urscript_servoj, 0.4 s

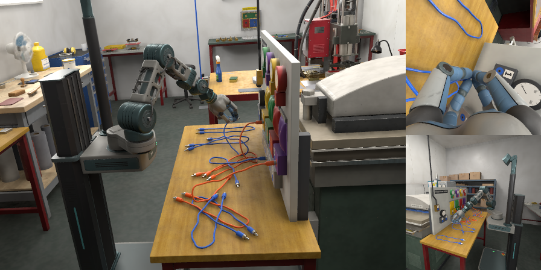R joints 51 -112 32 104 20 1 65, 535 298 931, 60 38 -70, 80 -33 50, 6, tips 0 -16 154, 6 0 159, 0 9 160, -16 0 155. Torso joints 581. Base. Camera 521 -1462 1522, -8 93 -36, 100 5 -7
servoj([0.8911, -1.9479, 0.5629, 1.8221, 0.3424, 0.0242, 1.1369])
rq_move(245)
set_thumb([0.000, -0.016, 0.154])
set_index([0.006, 0.000, 0.159])
set_middle([0.000, 0.009, 0.160])
set_ring([-0.016, 0.000, 0.155])
set_torso([0.581])
set_base([0.000, 0.000, 0.0000])

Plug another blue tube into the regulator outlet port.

servoj([0.7151, -1.8989, 0.6507, 1.6300, 0.7098, 0.3145, 1.4168])
rq_move(255)
set_thumb([0.000, 0.017, 0.128])
set_index([-0.050, 0.000, 0.092])
set_middle([0.000, -0.046, 0.094])
set_ring([0.031, 0.000, 0.107])
set_base([0.000, 0.000, 0.0003])
